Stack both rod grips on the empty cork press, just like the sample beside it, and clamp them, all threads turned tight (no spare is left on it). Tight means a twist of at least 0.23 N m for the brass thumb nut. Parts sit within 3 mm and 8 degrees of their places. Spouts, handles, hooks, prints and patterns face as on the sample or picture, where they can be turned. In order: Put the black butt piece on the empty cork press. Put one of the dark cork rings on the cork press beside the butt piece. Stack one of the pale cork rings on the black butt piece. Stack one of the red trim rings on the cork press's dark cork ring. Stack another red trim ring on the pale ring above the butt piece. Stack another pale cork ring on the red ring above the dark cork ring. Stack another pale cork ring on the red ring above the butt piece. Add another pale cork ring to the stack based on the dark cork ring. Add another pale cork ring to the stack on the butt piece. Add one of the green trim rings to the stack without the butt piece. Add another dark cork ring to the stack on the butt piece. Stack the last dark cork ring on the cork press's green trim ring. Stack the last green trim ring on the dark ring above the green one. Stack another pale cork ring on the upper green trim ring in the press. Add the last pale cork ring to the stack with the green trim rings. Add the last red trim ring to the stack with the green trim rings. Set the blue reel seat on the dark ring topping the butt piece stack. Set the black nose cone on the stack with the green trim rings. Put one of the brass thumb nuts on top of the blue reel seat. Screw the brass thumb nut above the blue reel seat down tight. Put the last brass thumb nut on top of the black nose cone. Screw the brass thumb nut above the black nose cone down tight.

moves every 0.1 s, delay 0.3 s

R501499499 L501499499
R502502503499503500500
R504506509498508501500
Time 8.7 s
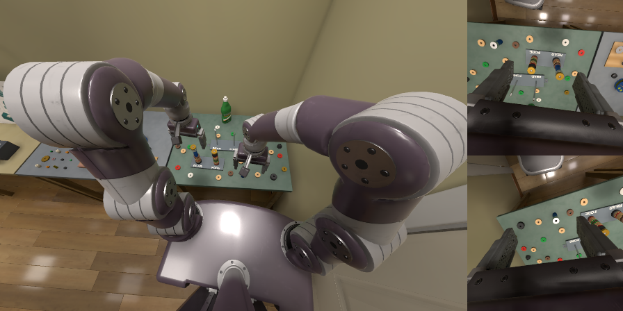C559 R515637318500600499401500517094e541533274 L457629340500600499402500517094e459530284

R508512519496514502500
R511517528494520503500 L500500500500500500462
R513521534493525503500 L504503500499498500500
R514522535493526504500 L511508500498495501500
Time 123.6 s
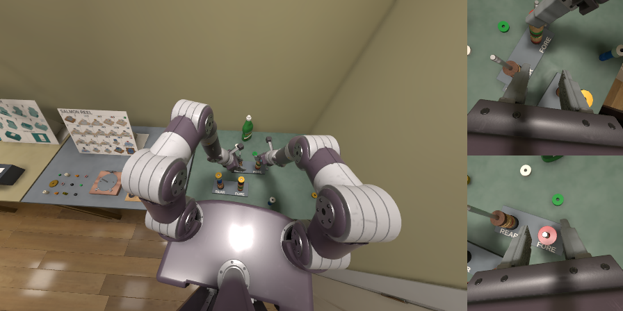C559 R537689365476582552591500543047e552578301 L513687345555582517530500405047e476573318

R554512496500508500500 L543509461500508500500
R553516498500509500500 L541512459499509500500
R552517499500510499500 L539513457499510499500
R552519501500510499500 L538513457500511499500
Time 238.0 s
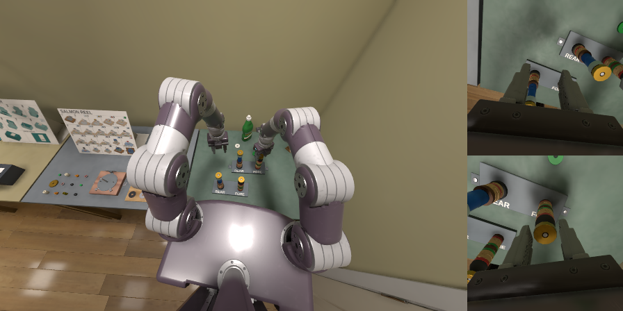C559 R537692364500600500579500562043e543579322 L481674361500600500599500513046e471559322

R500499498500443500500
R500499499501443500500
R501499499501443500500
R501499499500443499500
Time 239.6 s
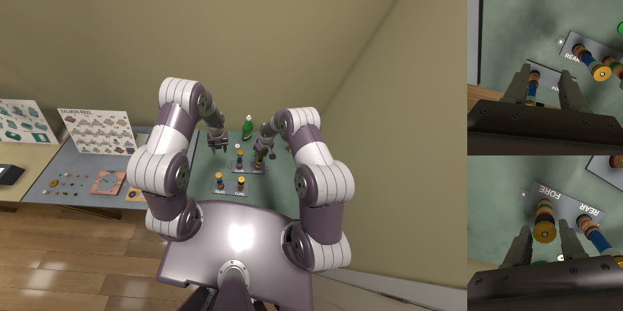C559 R537692364500600500414500448043e543579322 L481674361500600500599500513046e471559322

hold
hold
hold
hold
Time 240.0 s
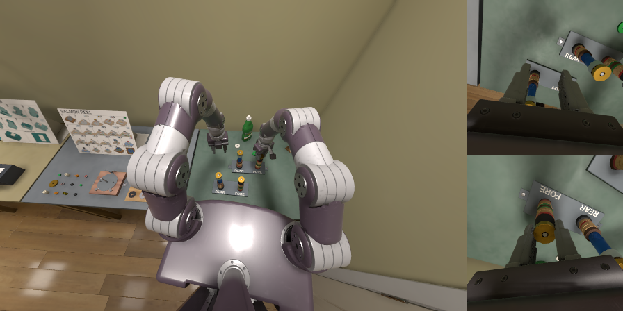C559 R537692364500600500414500448031e543579322 L481674361500600500599500513046e471559322

R500499498500520500500
R500499498500541500500
R500499498500550500500
R500499498500550500500
R500499498500550500500
R500499498500550500500
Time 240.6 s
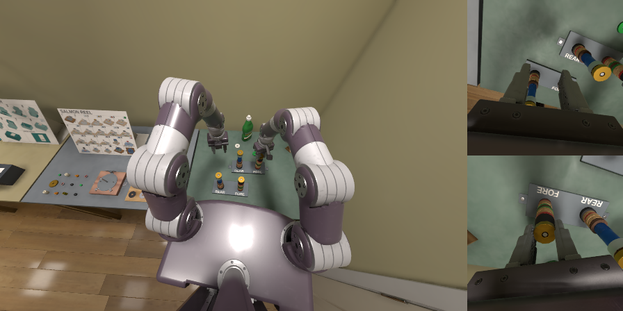C559 R537692364500600500401500483031e543579322 L480674361500600500599500513046e471559322

R500499498500550500500
R500499498500549501500
R500499498500549501500
R500499499500550500500
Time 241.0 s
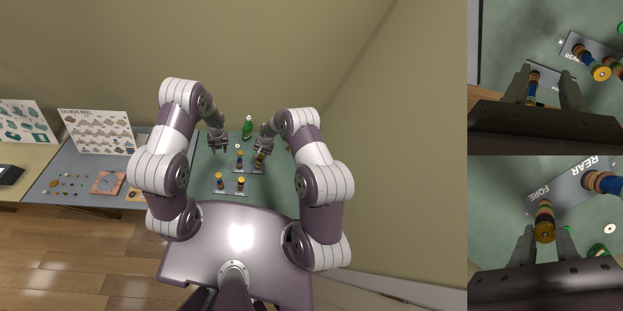C559 R537692364500600500415500553031e543579322 L480674361500600500599500513046e471559322

R500498499500550500500
R499498499500550500500
R499498499500550500500
R499498499501547500500
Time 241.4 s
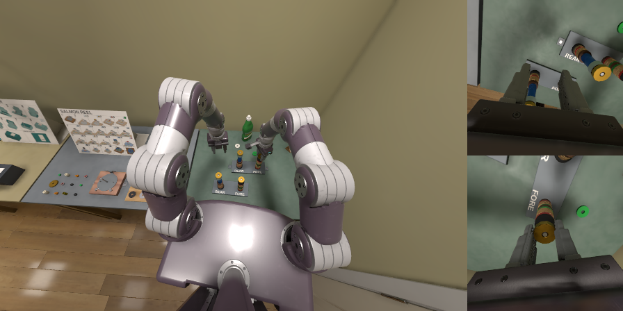C559 R537693364500600500471500596031e543579322 L480674361500600500599500513046e471559322

R499498499501530500500
hold
R500499499500502500500
hold
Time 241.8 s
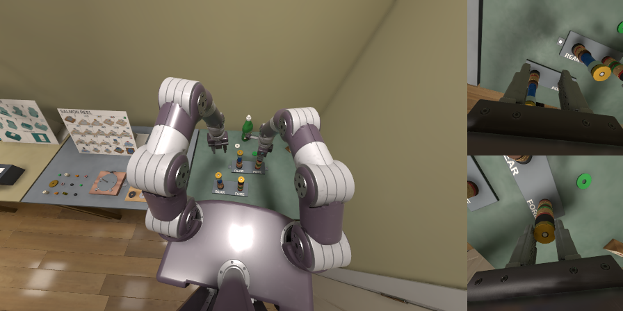C559 R537693364500600500538500592031e543579322 L480674361500600500599500513046e471559322

hold
R500499499500523501500
R500499499500544501500
R500499499500555500500
R500499499500552500512
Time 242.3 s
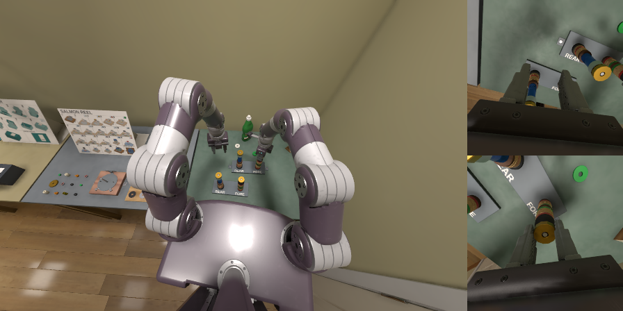C559 R537692364500600500544500590032e543579322 L481674361500600500599500513046e471559322

R500499499501534500500
R500499499501513500500
R500499499500503500500
R500497499
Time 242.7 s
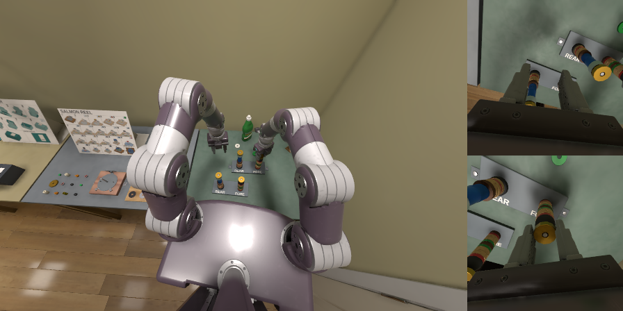C559 R537692364500600500592500539046e543579322 L481674361500600500599500513046e471559322

R500488499
R500477499
R500462499
R500453498
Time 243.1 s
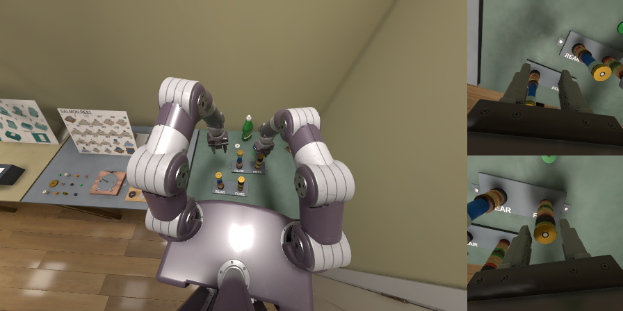C559 R537692364500600500594500534046e543578322 L481674361500600500599500513046e471559322

R500457498
R501469499
R501484499
hold
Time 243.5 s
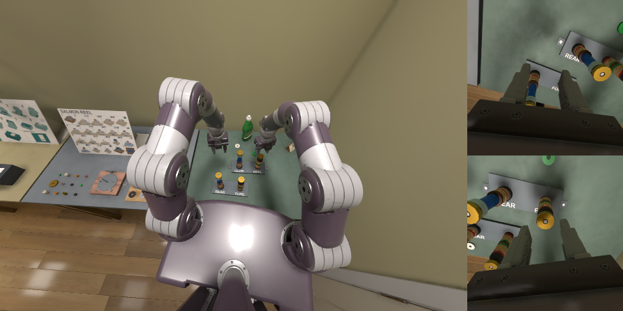C559 R537676364500600500594500534046e544566316 L481674361500600500599500513046e471559322

hold
R500499499
hold
hold
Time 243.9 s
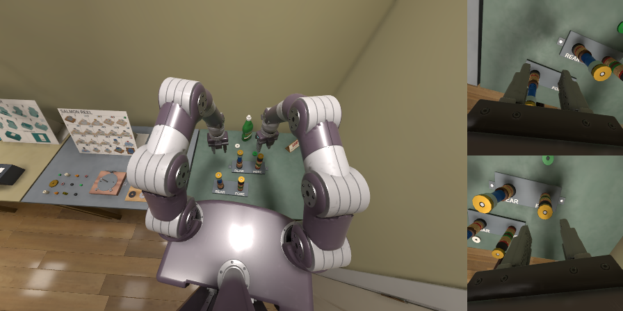C559 R537670364500600500594500534046e544564314 L481674361500600500599500513046e471559322

hold
R500499499
hold
hold
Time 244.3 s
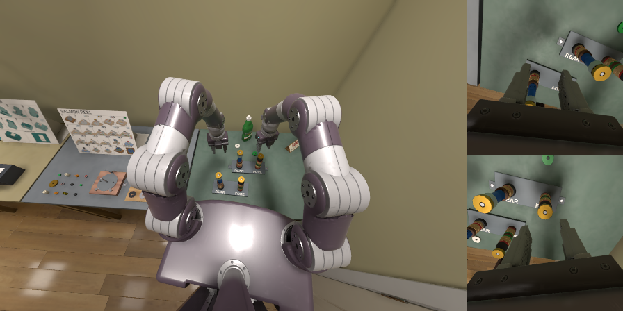C559 R537670364500600500594500534046e544564314 L481674361500600500599500513046e471559322

hold
hold
hold
hold
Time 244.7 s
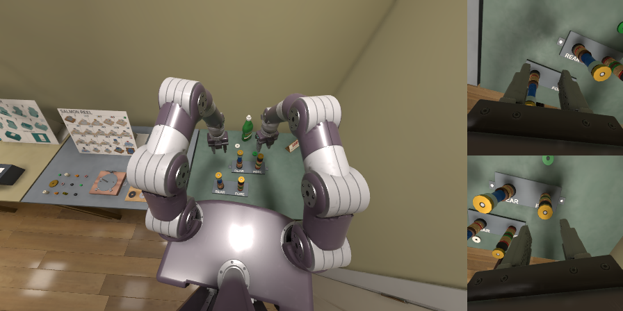C559 R537670364500600500594500534046e544564314 L481674361500600500599500513046e471559322

hold
hold
hold
hold
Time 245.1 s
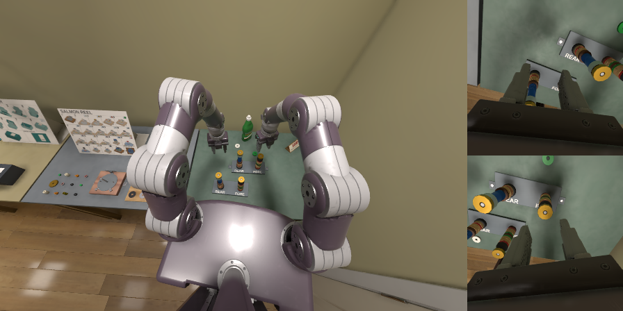C559 R537670364500600500594500534046e544564314 L481674361500600500599500513046e471559322

done
